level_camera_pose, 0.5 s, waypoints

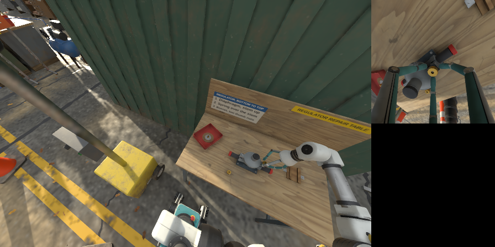R 522 825 257, -22 97 11, -13 8 -99, 38, tips 0 -26 199, 22 12 200, -22 13 199. Base. Camera 943, -1 82 58, 100 1 0
R631706314478597511487508401038t500500500i500500500m500500500 B500500500

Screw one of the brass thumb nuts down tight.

R630706314478597511586525456038t500501500m499500500
